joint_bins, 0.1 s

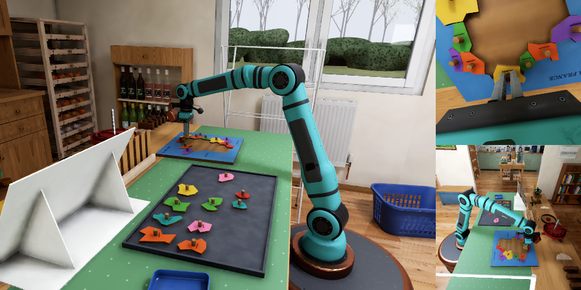R joints 26 20 87 0 73 -24, 768 -347 62, 0 0 -100, 3 100 0, 10. Camera 349 1089 527, 16 -93 -33, -98 -18 4

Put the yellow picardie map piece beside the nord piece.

128 128 129 128 127 128 1
